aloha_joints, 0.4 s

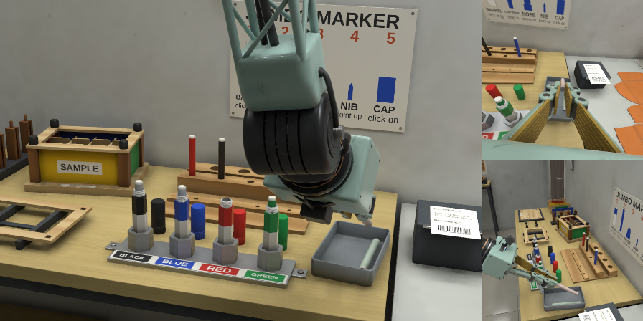R joints 46 48 118 -42 -45 11, 772 -537 116, 82 -16 -56, -18 -98 1, 11. Torso joints 144. Camera -163 -594 508, 92 23 -33, 25 -97 2
[0.804, 0.844, 2.055, -0.738, -0.790, 0.185, 0.06, 0.144]

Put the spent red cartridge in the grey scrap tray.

[0.838, 0.941, 2.034, -0.785, -0.922, 0.136, 0.04, 0.144]
